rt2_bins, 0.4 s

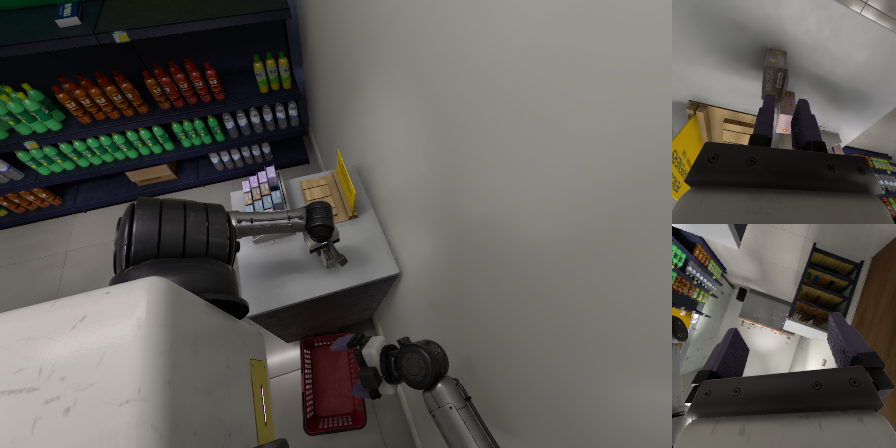R 210 72 241, -71 19 -68, 18 -88 -44, 94. L 230 411 135, 0 0 -100, -99 -16 0, 22. Base. Head 74 60. Camera 178 64 895, 13 48 -87, 96 -27 0

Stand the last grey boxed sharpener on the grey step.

0 128 128 128 128 128 128 0 128 128 109 128 126 130 202 128 128 128 128 128
